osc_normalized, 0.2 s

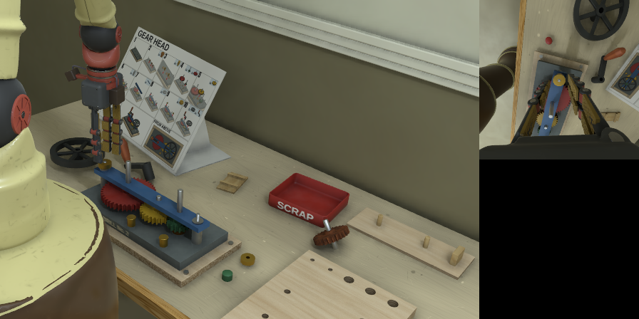R 482 214 144, 1 0 -100, 98 17 1, 42. Base. Camera -412 -665 823, 76 44 -48, 54 -84 8

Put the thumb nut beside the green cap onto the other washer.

[0.001, -0.113, 0.213, -0.002, 0.000, 0.363, 0.37, 0.000, 0.000, 0.000]
